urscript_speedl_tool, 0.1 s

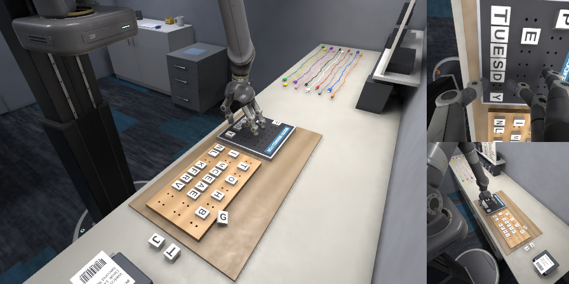R 92 526 829, 0 100 0, 81 0 -59, 37, tips 0 -32 175, 30 98 175, 0 29 178, -30 99 174. Camera 1373, -1 60 80, 100 2 0

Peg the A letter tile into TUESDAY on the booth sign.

speedl(in_tool([-0.235, 0.064, -0.065, 0.00, 0.00, 0.00]), a=5)
rq_move(191)
set_thumb([0.000, 0.000, 0.000])
set_index([0.000, 0.033, -0.025])
set_middle([0.000, 0.000, 0.000])
set_ring([0.000, 0.040, -0.025])
